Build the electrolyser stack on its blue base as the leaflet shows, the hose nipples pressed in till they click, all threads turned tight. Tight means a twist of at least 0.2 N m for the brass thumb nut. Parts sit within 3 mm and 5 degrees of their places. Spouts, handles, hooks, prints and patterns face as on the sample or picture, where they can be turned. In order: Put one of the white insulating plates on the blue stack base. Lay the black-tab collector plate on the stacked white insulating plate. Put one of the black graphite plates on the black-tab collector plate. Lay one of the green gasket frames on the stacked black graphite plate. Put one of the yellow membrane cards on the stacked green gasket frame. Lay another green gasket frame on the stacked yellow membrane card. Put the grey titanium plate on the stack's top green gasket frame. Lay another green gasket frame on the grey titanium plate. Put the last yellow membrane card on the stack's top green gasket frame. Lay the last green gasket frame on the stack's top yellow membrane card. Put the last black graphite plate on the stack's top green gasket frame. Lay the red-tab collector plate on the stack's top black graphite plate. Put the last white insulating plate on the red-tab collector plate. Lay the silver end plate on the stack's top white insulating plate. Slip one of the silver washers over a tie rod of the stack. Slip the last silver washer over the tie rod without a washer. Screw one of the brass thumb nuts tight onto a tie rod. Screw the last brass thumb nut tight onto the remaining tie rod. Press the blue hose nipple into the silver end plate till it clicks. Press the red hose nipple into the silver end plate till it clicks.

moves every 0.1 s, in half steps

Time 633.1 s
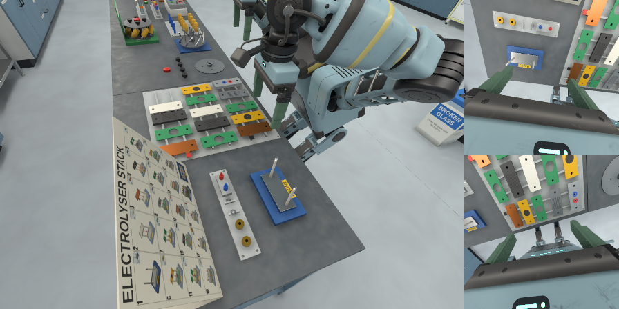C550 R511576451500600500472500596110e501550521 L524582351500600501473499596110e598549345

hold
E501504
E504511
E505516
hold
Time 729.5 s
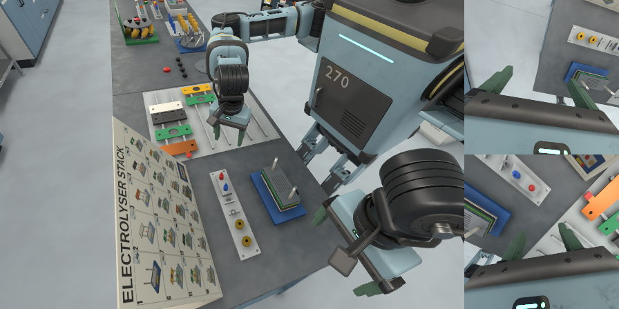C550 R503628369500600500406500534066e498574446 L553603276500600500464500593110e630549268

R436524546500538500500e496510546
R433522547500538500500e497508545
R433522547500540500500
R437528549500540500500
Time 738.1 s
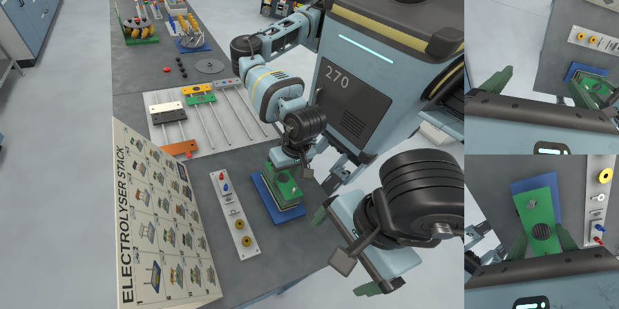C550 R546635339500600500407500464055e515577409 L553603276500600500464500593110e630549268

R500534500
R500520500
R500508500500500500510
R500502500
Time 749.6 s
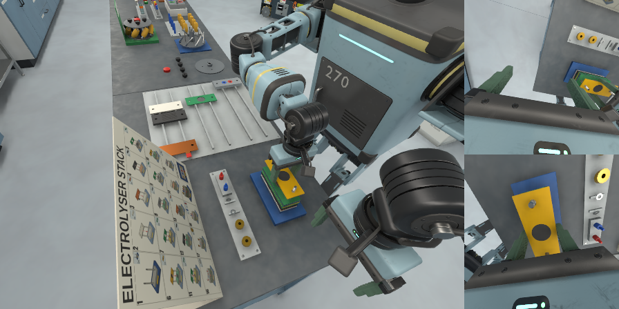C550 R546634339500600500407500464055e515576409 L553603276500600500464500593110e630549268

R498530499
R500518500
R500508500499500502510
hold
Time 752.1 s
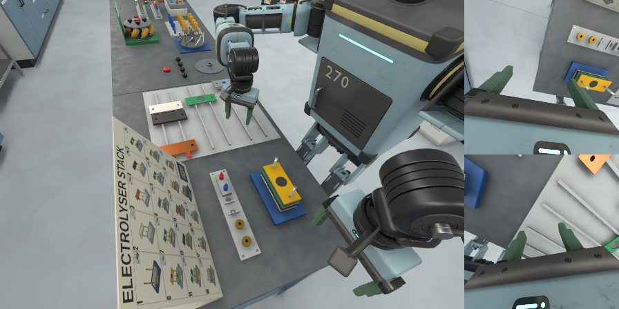C550 R511630399500600500408500539065e499575473 L553603276500600500464500593110e630549268

R449524588500538500500
R450524589500538500500e527494592
R449524591500538500500
R448522590500538500500
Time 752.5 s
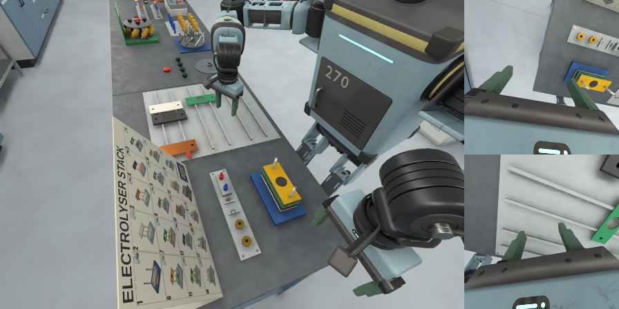C550 R501635418500600500423500564065e505574493 L553603276500600500464500593110e630549268

R448524590500540500500
R449522588502540501500
R450524589500538500500
R450524589500538500500
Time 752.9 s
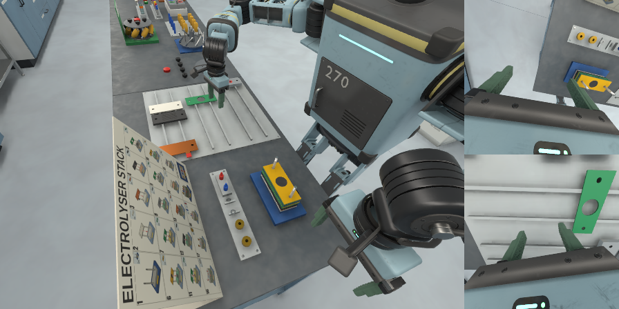C550 R490640437500600500445500583065e513573508 L553603276500600500464500593110e630549268

R449524591500538500500
R449522588500532500500
R452522583502522501500
R462518566502512501500
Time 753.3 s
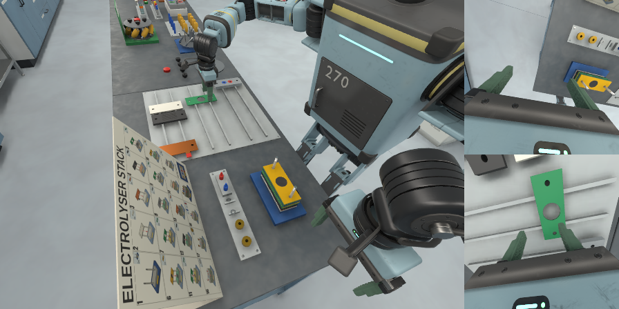C550 R479645456500600500463500593065e520572517 L553603276500600500464500593110e630549268

R475510543
R488504521
hold
R500500500
hold
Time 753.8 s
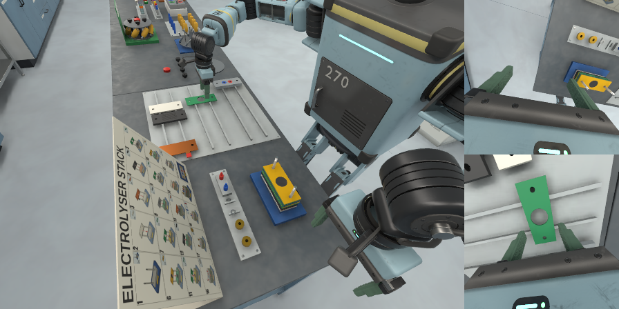C550 R477646460500600500464500593065e522571519 L553603276500600500464500593110e630549268

hold
R491508495
R482518492
R480532491e483506481
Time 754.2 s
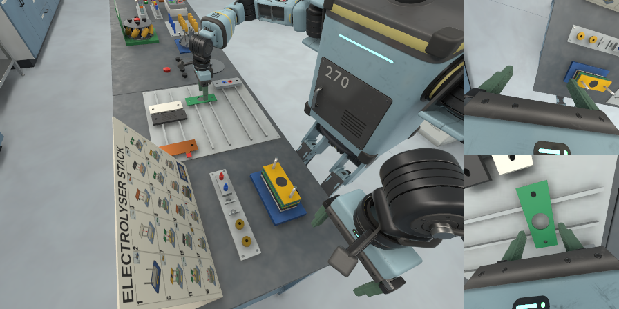C550 R475649459500600500464500593065e521572517 L553603276500600500464500593110e630549268

R482540494
R489534496
R498524499
R500510500
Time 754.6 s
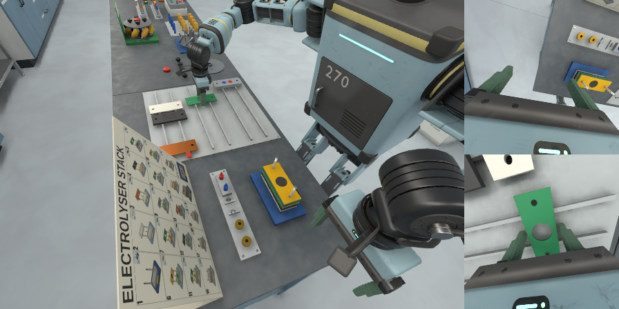C550 R473655458500600500464500593065e518574514 L553603276500600500464500593110e630549268

hold
hold
R500500500500500500488
hold
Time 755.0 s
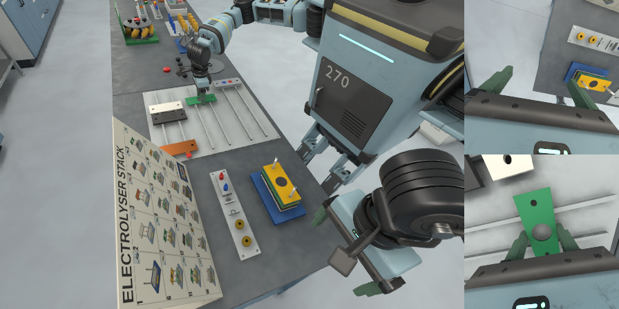C550 R473655458500600500464500593056e518574514 L553603276500600500464500593110e630549268

hold
hold
R500498500
R500486500
R500470500
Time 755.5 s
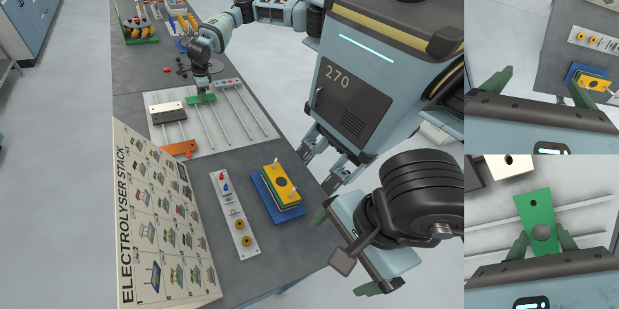C550 R473653458500600500464500593056e518574515 L553603276500600500464500593110e630549268

R505448491
R515432479500496500500
R531438451500486500500
R546454425500476500500
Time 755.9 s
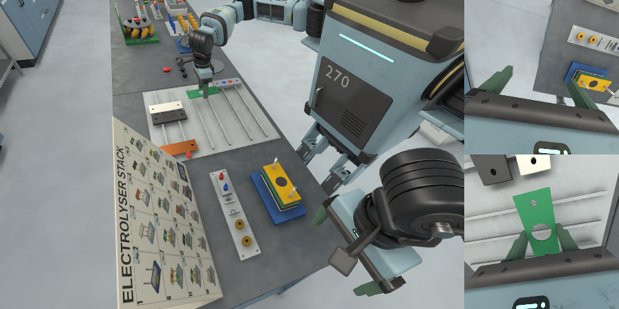C550 R478641451500600500457500590056e519571515 L553603276500600500464500593110e630549268

R552466410500468500500
R552470410500464500500e465500457
R554474411501462498500
R554474411501462498500
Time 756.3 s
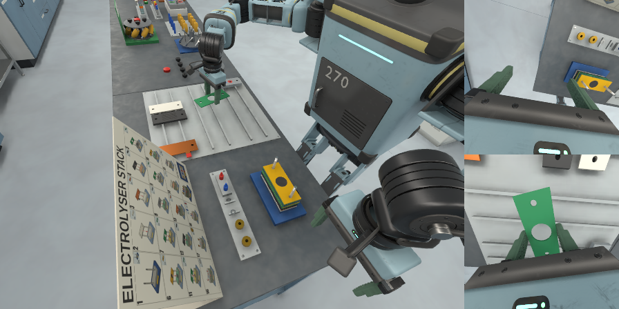C550 R489635432500600501435499576056e512572506 L553603276500600500464500593110e630549268

R554472411498462499500
R554474411498462499500
R554474411500462500500e464498423
R554474411500462500500e465494417
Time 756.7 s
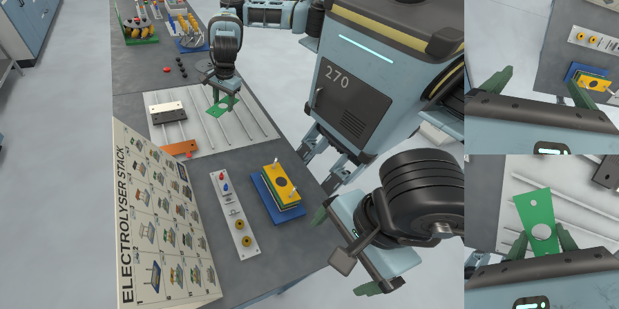C550 R500629413500600500416500555056e504573492 L553603276500600500464500593110e630549268

R554472411500462500500
R555474414500462500500
R553472413500462500500
R554476411498464499500
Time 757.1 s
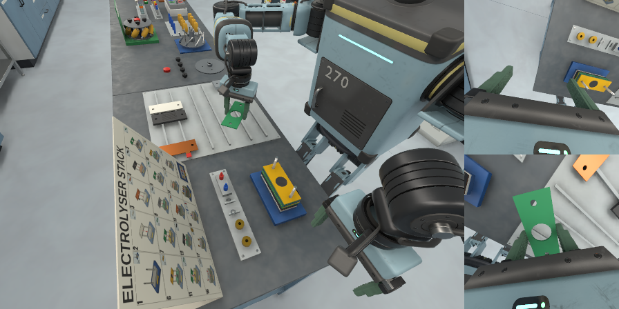C550 R512623394500600500404500529056e498572472 L553603276500600500464500593110e630549268

R555478409498464499500
R554480411500462500500e499488395
R554484411500462500500e506486395
R555488409500462500500e512490396
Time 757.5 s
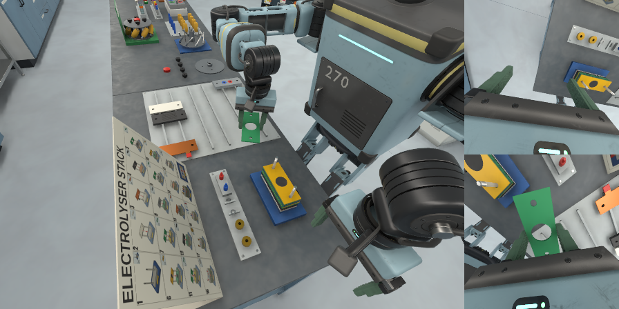C550 R524619375500600500400500501056e498570450 L553603276500600500464500593110e630549268

R555494409500462500500e521494396
R555496409500462500500
R555496409498464499500
R557500410498466499500
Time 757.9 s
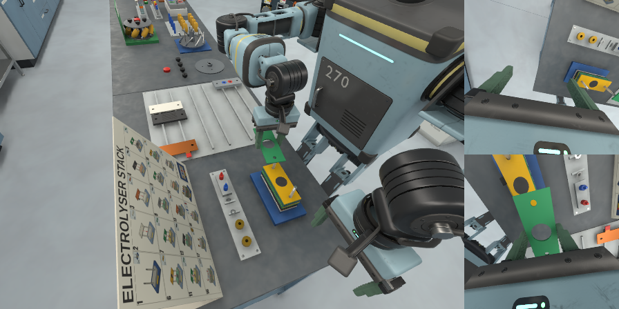C550 R535619355501600501403501474056e503569428 L553603276500600500464500593110e630549268

R550500418499476502500
R544500428499486502500
R532504445498492499500
R523508460
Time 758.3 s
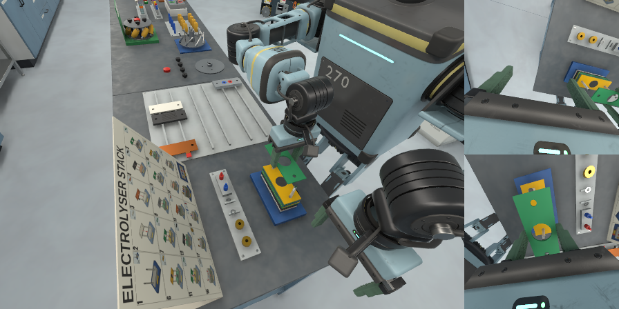C550 R544619341500600500407501464056e512569412 L553603276500600500464500593110e630549268

R514514476
R508516486
R504516493
R502514497
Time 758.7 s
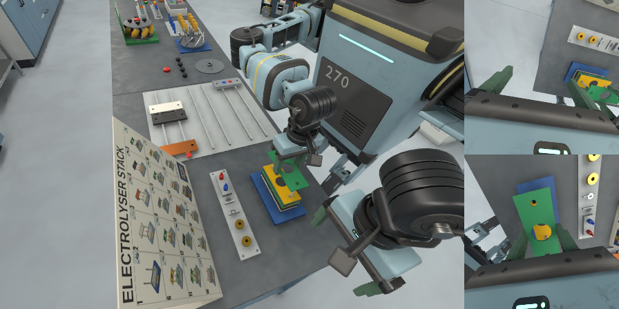C550 R546622338501600500407500464056e514571409 L553603276500600500464500593110e630549268

hold
hold
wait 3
R500502500
R499506502e498494499
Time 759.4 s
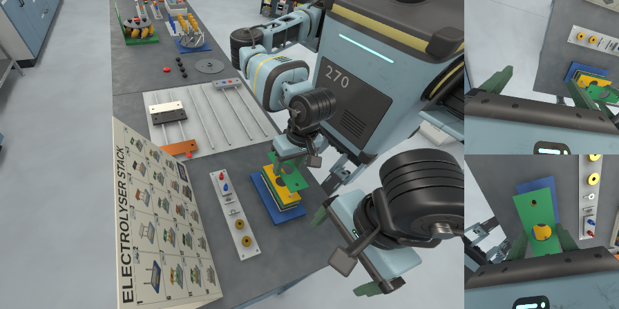C550 R546623338500600500407500464056e514571409 L553603276500600500464500593110e630549268

R499510502
R500512500
R500510500
R500504500502500501500
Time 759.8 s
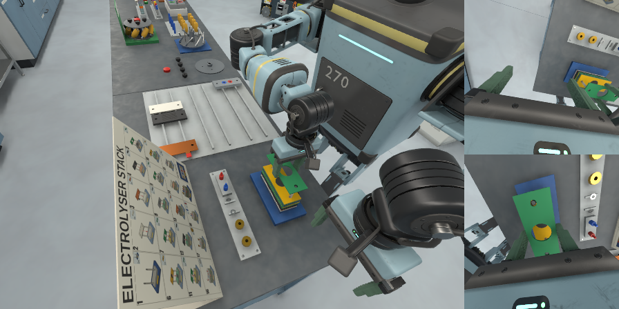C550 R546625338501600500407500464056e514571409 L553603276500600500464500593110e630549268

hold
hold
hold
R500524500
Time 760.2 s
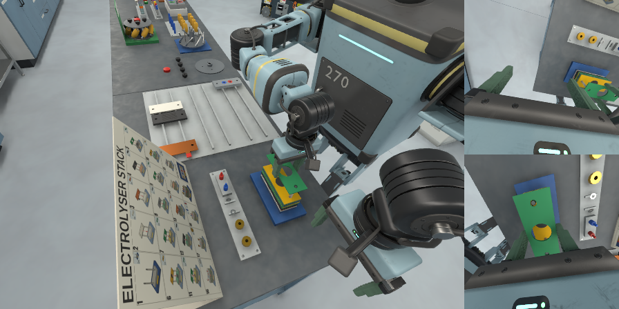C550 R546625338500600501407500464056e514571409 L553603276500600500464500593110e630549268

R500548500
R500556500
R501544498
R500528500
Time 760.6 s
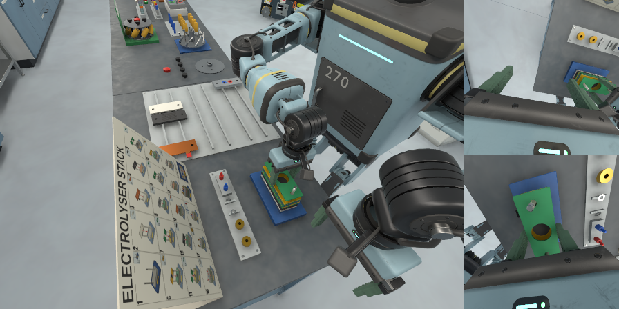C550 R546635338500600501407500464056e515577409 L553603276500600500464500593110e630549268

R500514500499500502510
hold
hold
hold
hold
